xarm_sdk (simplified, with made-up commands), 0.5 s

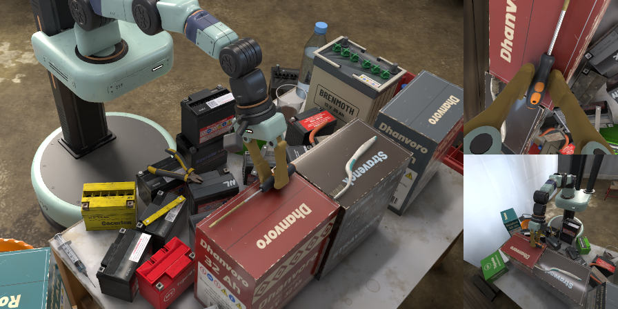R 574 9 271, 47 0 -88, -88 0 -47, 19. Camera 898 -480 915, -46 52 -72, 70 71 7
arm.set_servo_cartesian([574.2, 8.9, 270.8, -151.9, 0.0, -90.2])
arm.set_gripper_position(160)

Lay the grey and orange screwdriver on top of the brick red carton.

arm.set_servo_cartesian([574.2, 9.0, 270.7, -151.9, 0.1, -90.2])
arm.set_gripper_position(254)
